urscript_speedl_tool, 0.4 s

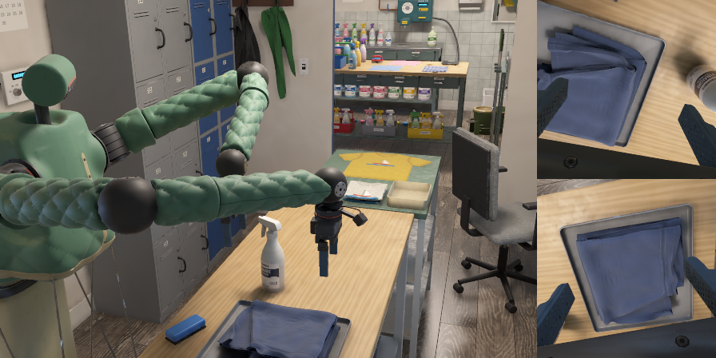R 133 704 1288, 0 100 0, -30 0 -95, 110. L -117 706 1467, 0 100 0, 30 0 95, 110. Base. Camera 1861, -1 35 94, 100 3 0

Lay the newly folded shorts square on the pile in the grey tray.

speedl(in_tool([0.047, 0.124, -0.148, 0.00, 0.00, 0.00]), a=5) # right
rq_move(0) # right
speedl(in_tool([0.073, -0.024, -0.152, 0.00, 0.00, 0.00]), a=5) # left
rq_move(0) # left
set_base([0.000, 0.000, 0.000])
